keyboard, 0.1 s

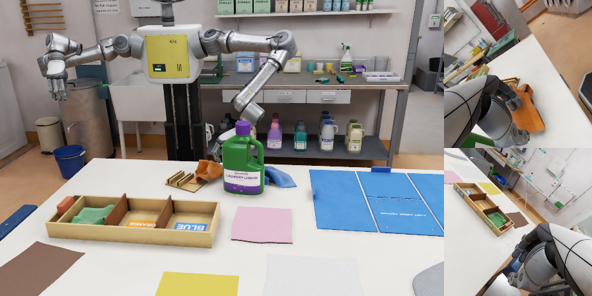R -681 384 1506, 0 100 0, 12 0 -99, 27, tips 15 29 134, 25 72 135, 6 73 135, -11 73 132. L -7 669 1446, -5 100 -1, 99 5 13, 46, tips 14 -20 134, 25 -81 135, 7 -82 135, -11 -82 131. Base. Camera 746, -1 40 92, 100 4 0

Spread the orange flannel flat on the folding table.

R> x1 L> f4
